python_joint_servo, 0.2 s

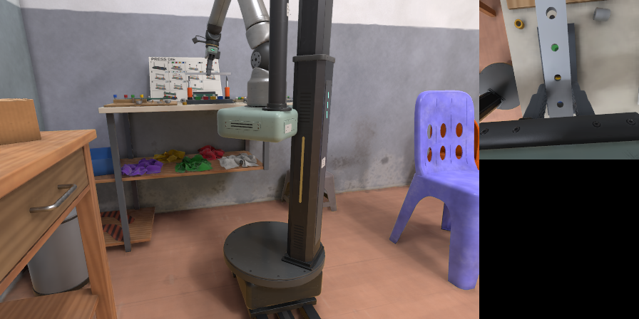R joints 20 20 -16 99 18 60 92, 489 -235 954, 12 13 -98, 71 -71 0, 35. Torso joints 421. Base. Camera -402 906 876, 51 -82 -26, -85 -52 -1
arm.servo_j([0.340, 0.356, -0.273, 1.733, 0.311, 1.055, 1.610])
arm.gripper.move(0.035)
torso.move(0.421)
base.move(0.000, 0.000, 0.000)

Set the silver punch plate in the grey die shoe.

arm.servo_j([0.342, 0.364, -0.271, 1.743, 0.316, 1.038, 1.604])
arm.gripper.move(0.000)
